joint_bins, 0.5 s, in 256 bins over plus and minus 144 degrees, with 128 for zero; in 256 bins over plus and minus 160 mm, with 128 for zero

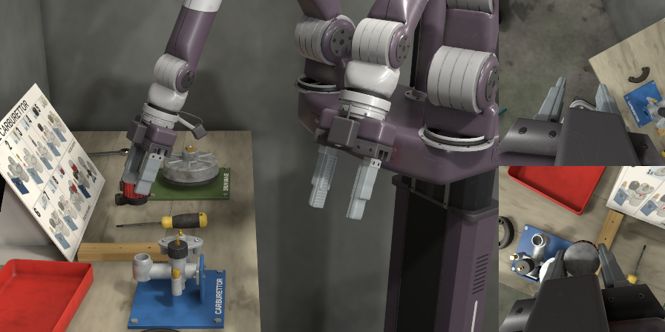R joints 0 20 38 95 -23 2 23, 512 -191 1010, 41 -1 -91, -1 -100 1, 50. L joints 19 -8 39 102 0 22 0, 443 323 1154, 39 14 -91, 34 -94 0, 49. Torso joints 817. Base. Camera 1028 1010 1583, -50 -77 -39, -84 54 0

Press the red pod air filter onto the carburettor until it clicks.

119 148 105 130 136 129 120 110 128 128 128 128 128 128 128 133 127 128 128 128
